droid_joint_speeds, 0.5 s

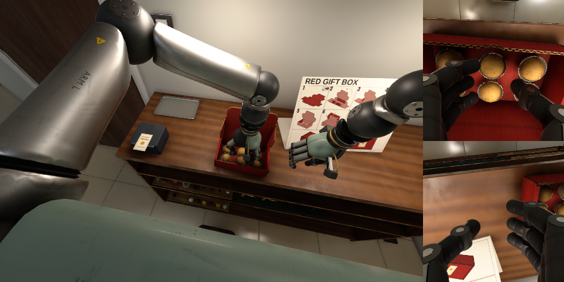R joints 111 61 -107 131 -75 6 72, 426 -237 134, 9 13 -99, 1 99 14, 31, tips 0 -25 145, 23 24 147, 0 24 147, -23 24 147. L joints 105 3 -112 98 -66 12 93, 455 -45 70, -1 -1 -100, 4 100 -1, 43, tips 0 30 145, 23 -24 146, 0 -31 147, -23 -25 146. Torso joints 741. Base. Head 11 55. Camera 126 12 607, 56 11 -82, 19 -98 0

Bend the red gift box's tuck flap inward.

[-0.01, -0.01, 0.00, 0.00, 0.00, -0.01, 0.01, 0.75, 0.000, 0.000, 0.000, 0.000, 0.000, 0.000, 0.000, 0.000, 0.000, 0.000, 0.000, 0.000, 0.17, 0.36, 0.09, 0.48, -0.05, 0.01, 0.10, 0.67, 0.000, 0.000, 0.000, 0.000, -0.002, 0.000, 0.000, 0.002, -0.002, 0.000, -0.003, -0.001, 0.003, 0.000, 0.000, 0.000, 0.00, 0.00]
